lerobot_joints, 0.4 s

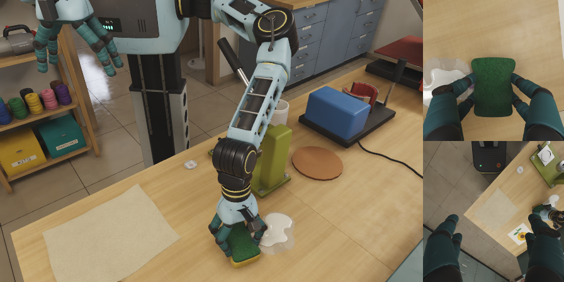R joints 120 -1 -97 61 120 -98 -28, 472 52 388, 0 0 -100, 0 100 0, 112, tips 19 -66 131, 19 66 131, -19 66 131, -19 -66 131. L joints 85 47 -117 70 -91 54 -35, 568 370 22, 16 8 -98, 47 -88 0, 48, tips 19 32 132, 19 -32 132, -19 -32 131, -19 32 131. Torso joints 789. Camera 971 366 620, -78 -11 -62, -13 99 -1
{"right_j1.pos": 120.1, "right_j2.pos": -1.3, "right_j3.pos": -97.0, "right_j4.pos": 60.5, "right_j5.pos": 119.9, "right_j6.pos": -98.4, "right_j7.pos": -27.8, "right_grip.pos": 100, "right_thumb_x.pos": 18.6, "right_thumb_y.pos": -65.8, "right_thumb_z.pos": 131.2, "right_index_x.pos": 18.6, "right_index_y.pos": 65.7, "right_index_z.pos": 131.2, "right_middle_x.pos": -18.6, "right_middle_y.pos": 65.7, "right_middle_z.pos": 131.2, "right_ring_x.pos": -18.6, "right_ring_y.pos": -65.7, "right_ring_z.pos": 131.2, "left_j1.pos": 85.3, "left_j2.pos": 47.2, "left_j3.pos": -117.2, "left_j4.pos": 69.7, "left_j5.pos": -91.4, "left_j6.pos": 53.9, "left_j7.pos": -35.4, "left_grip.pos": 43, "left_thumb_x.pos": 18.6, "left_thumb_y.pos": 31.5, "left_thumb_z.pos": 131.7, "left_index_x.pos": 18.6, "left_index_y.pos": -32.4, "left_index_z.pos": 131.6, "left_middle_x.pos": -18.6, "left_middle_y.pos": -32.4, "left_middle_z.pos": 131.1, "left_ring_x.pos": -18.6, "left_ring_y.pos": 32.4, "left_ring_z.pos": 131.3, "t1.pos": 788.7}

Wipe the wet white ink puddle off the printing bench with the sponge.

{"right_j1.pos": 120.1, "right_j2.pos": -1.5, "right_j3.pos": -97.0, "right_j4.pos": 60.2, "right_j5.pos": 119.9, "right_j6.pos": -98.5, "right_j7.pos": -27.9, "right_grip.pos": 100, "right_thumb_x.pos": 18.6, "right_thumb_y.pos": -65.8, "right_thumb_z.pos": 131.2, "right_index_x.pos": 18.6, "right_index_y.pos": 65.7, "right_index_z.pos": 131.2, "right_middle_x.pos": -18.6, "right_middle_y.pos": 65.7, "right_middle_z.pos": 131.2, "right_ring_x.pos": -18.6, "right_ring_y.pos": -65.7, "right_ring_z.pos": 131.2, "left_j1.pos": 85.0, "left_j2.pos": 48.3, "left_j3.pos": -117.2, "left_j4.pos": 69.8, "left_j5.pos": -91.3, "left_j6.pos": 53.5, "left_j7.pos": -36.3, "left_grip.pos": 29, "left_thumb_x.pos": 18.6, "left_thumb_y.pos": 28.6, "left_thumb_z.pos": 131.4, "left_index_x.pos": 18.6, "left_index_y.pos": -26.6, "left_index_z.pos": 130.5, "left_middle_x.pos": -18.6, "left_middle_y.pos": -27.4, "left_middle_z.pos": 130.4, "left_ring_x.pos": -18.6, "left_ring_y.pos": 27.2, "left_ring_z.pos": 131.3, "t1.pos": 788.6}
